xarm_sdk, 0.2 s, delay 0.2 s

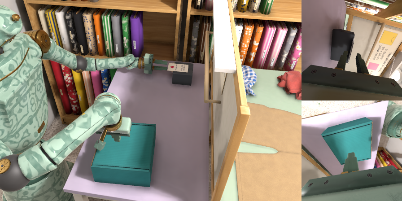R 561 -141 229, -2 30 -95, -100 -5 0, 0. L 647 552 77, 100 0 -2, 2 0 100, 27. Base. Camera 776 -724 944, -12 74 -66, 99 17 0
right.set_servo_cartesian([560.9, -141.0, 228.6, -179.9, 17.5, -86.9])
right.set_gripper_position(0)
left.set_servo_cartesian([647.3, 552.0, 77.4, 91.1, 0.0, 90.2])
left.set_gripper_position(210)
base.move(0.0, 0.0, 0.0)

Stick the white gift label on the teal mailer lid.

right.set_servo_cartesian([560.8, -141.0, 228.6, -180.0, 17.5, -86.9])
left.set_servo_cartesian([658.5, 551.6, 76.1, 91.1, 0.0, 90.3])
left.set_gripper_position(211)
base.move(0.0, 0.3, 0.0)
